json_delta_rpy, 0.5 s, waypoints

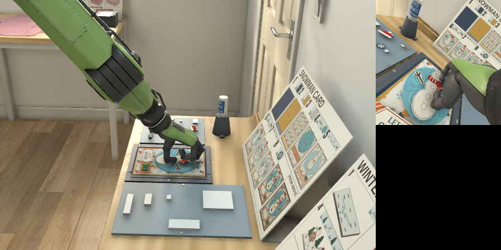R 239 -560 6, -1 -3 -100, -2 -100 3, 19, tips 17 23 107, 17 71 107, 6 43 74, -10 40 66. Base. Camera -787 -414 645, 88 -13 -45, -14 -99 2

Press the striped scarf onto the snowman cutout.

{"arm": {"position": {"x": -0.6, "y": -0.3, "z": 3.1}, "grip": 0.12, "thumb": {"thumb_x": 1.0, "thumb_y": 5.0, "thumb_z": -0.1}, "index": {"index_x": 0.0, "index_y": -5.8, "index_z": 0.3}, "middle": {"middle_x": 0.0, "middle_y": 0.0, "middle_z": 0.1}, "ring": {"ring_x": 0.0, "ring_y": 0.0, "ring_z": 0.1}}, "base": {"forward": -0.2, "left": 0.0, "turn_left": 0.0}}
